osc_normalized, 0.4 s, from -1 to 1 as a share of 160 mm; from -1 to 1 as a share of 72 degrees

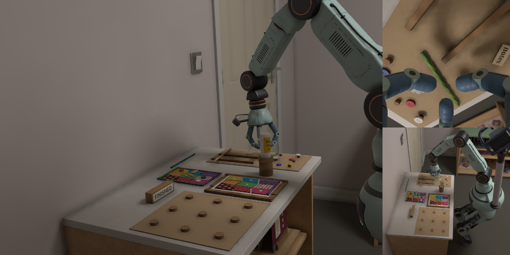R 366 -213 837, -12 5 -99, 11 -99 -6, 26, tips 0 -21 132, 18 10 133, -18 10 133. Base. Camera 51 1199 1253, 38 -90 -22, -93 -37 -7

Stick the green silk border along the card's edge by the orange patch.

[-0.085, 0.023, -0.058, 0.000, 0.000, -0.007, 0.63, 0.000, 0.000, 0.000, 0.000, 0.000, 0.000, 0.000, 0.000, 0.000, 0.000, 0.000, 0.000]
